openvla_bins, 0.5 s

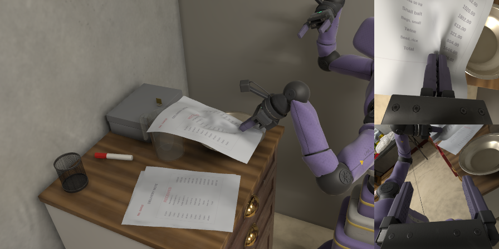R 398 -297 1173, -58 69 -43, -60 -1 80, 68. L 160 5 1012, -60 45 66, 39 -55 74, 2. Camera 1682, -10 -82 -57

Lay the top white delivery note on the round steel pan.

128 128 128 128 128 128 255 165 91 192 131 184 161 2
